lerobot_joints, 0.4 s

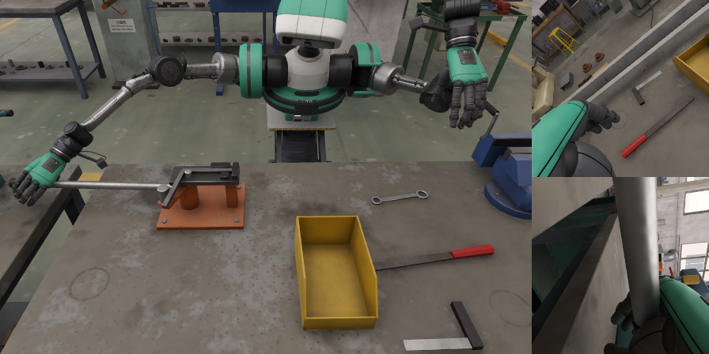R joints -43 122 -13 45 -110 -14 -144, 552 -827 44, 22 -69 -69, 97 8 22, 21, tips 15 29 124, 21 65 125, 4 65 125, -12 65 122, -27 67 109. L joints 104 38 -34 86 56 -115 26, 566 263 327, 1 0 -100, -100 0 -1, 96, tips 15 12 123, 21 -106 124, 4 -106 125, -13 -107 122, -28 -104 102. Torso joints 162. Camera 1270 -166 707, -77 1 -64, 1 100 0
{"right_j1.pos": -42.6, "right_j2.pos": 122.2, "right_j3.pos": -12.6, "right_j4.pos": 44.7, "right_j5.pos": -109.7, "right_j6.pos": -14.1, "right_j7.pos": -144.3, "right_grip.pos": 22, "right_thumb_x.pos": 14.6, "right_thumb_y.pos": 28.7, "right_thumb_z.pos": 124.5, "right_index_x.pos": 21.4, "right_index_y.pos": 65.1, "right_index_z.pos": 125.1, "right_middle_x.pos": 4.2, "right_middle_y.pos": 65.0, "right_middle_z.pos": 125.3, "right_ring_x.pos": -12.4, "right_ring_y.pos": 64.9, "right_ring_z.pos": 121.7, "right_little_x.pos": -27.4, "right_little_y.pos": 66.9, "right_little_z.pos": 109.2, "left_j1.pos": 104.0, "left_j2.pos": 38.1, "left_j3.pos": -33.9, "left_j4.pos": 85.8, "left_j5.pos": 56.4, "left_j6.pos": -115.4, "left_j7.pos": 26.0, "left_grip.pos": 100, "left_thumb_x.pos": 15.1, "left_thumb_y.pos": 12.0, "left_thumb_z.pos": 123.1, "left_index_x.pos": 21.1, "left_index_y.pos": -105.7, "left_index_z.pos": 124.2, "left_middle_x.pos": 4.0, "left_middle_y.pos": -106.2, "left_middle_z.pos": 125.3, "left_ring_x.pos": -12.5, "left_ring_y.pos": -106.9, "left_ring_z.pos": 121.5, "left_little_x.pos": -28.1, "left_little_y.pos": -104.4, "left_little_z.pos": 102.2, "t1.pos": 162.0}

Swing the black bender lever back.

{"right_j1.pos": -45.4, "right_j2.pos": 125.6, "right_j3.pos": -12.3, "right_j4.pos": 44.1, "right_j5.pos": -108.7, "right_j6.pos": -9.9, "right_j7.pos": -141.6, "right_grip.pos": 6, "right_thumb_x.pos": 17.2, "right_thumb_y.pos": 35.1, "right_thumb_z.pos": 123.8, "right_index_x.pos": 21.4, "right_index_y.pos": 64.3, "right_index_z.pos": 125.1, "right_middle_x.pos": 4.2, "right_middle_y.pos": 65.1, "right_middle_z.pos": 125.3, "right_ring_x.pos": -12.5, "right_ring_y.pos": 64.8, "right_ring_z.pos": 121.7, "right_little_x.pos": -27.0, "right_little_y.pos": 67.0, "right_little_z.pos": 109.2, "left_j1.pos": 104.0, "left_j2.pos": 38.1, "left_j3.pos": -33.9, "left_j4.pos": 85.8, "left_j5.pos": 56.4, "left_j6.pos": -115.4, "left_j7.pos": 26.0, "left_grip.pos": 100, "left_thumb_x.pos": 15.1, "left_thumb_y.pos": 12.0, "left_thumb_z.pos": 123.1, "left_index_x.pos": 21.1, "left_index_y.pos": -105.7, "left_index_z.pos": 124.2, "left_middle_x.pos": 4.0, "left_middle_y.pos": -106.2, "left_middle_z.pos": 125.3, "left_ring_x.pos": -12.5, "left_ring_y.pos": -106.9, "left_ring_z.pos": 121.5, "left_little_x.pos": -28.1, "left_little_y.pos": -104.4, "left_little_z.pos": 102.2, "t1.pos": 161.7}
